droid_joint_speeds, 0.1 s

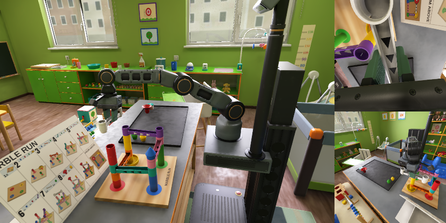R joints -26 53 33 7 91 -67, 599 296 260, -1 14 -99, 100 6 0, 23. Torso joints 444. Base. Camera 145 996 624, 24 -89 -40, -97 -24 -4

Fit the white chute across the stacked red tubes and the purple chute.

[-0.01, 0.05, -0.10, -0.01, 0.06, 0.00, 1.00, 0.000, 0.000, 0.000, 0.00]
